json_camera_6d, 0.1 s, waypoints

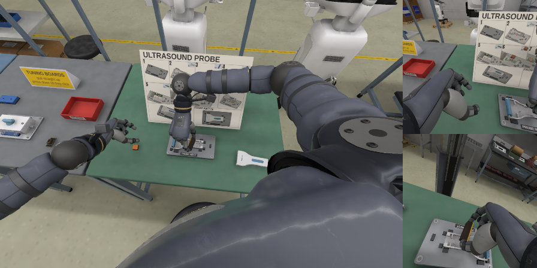R -41 33 659, 21 54 82, -33 83 -46, 29, tips 15 17 124, 15 77 125, 6 45 63, -10 43 56, -22 42 51. L -243 -1 617, 54 21 82, 37 81 -45, 24, tips 15 -20 125, 15 -74 125, 6 -43 74, -10 -40 66, -22 -39 60. Base. Head -28 61. Camera 666, 0 -48 -88
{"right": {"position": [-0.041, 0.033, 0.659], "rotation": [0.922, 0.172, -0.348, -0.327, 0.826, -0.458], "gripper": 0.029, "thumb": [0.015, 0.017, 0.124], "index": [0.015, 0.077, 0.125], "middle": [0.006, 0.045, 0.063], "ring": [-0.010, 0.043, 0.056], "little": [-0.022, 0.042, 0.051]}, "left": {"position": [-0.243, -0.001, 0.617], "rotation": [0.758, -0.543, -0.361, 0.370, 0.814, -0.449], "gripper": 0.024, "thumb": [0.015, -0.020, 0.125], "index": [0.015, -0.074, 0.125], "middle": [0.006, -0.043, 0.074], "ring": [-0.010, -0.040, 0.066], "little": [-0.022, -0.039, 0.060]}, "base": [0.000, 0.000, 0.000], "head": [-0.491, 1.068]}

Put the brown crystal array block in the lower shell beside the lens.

{"right": {"position": [-0.096, 0.018, 0.681], "rotation": [0.971, -0.017, -0.237, -0.101, 0.872, -0.479], "gripper": 0.014, "thumb": [0.016, 0.032, 0.122], "index": [0.016, 0.062, 0.123], "middle": [0.006, 0.044, 0.063], "ring": [-0.010, 0.043, 0.056], "little": [-0.021, 0.041, 0.052]}, "left": {"position": [-0.243, -0.001, 0.616], "rotation": [0.756, -0.549, -0.356, 0.378, 0.811, -0.446], "gripper": 0.024, "thumb": [0.015, -0.020, 0.125], "index": [0.015, -0.075, 0.125], "middle": [0.007, -0.044, 0.074], "ring": [-0.010, -0.041, 0.066], "little": [-0.022, -0.039, 0.060]}, "base": [0.000, 0.000, 0.000], "head": [-0.484, 1.067]}
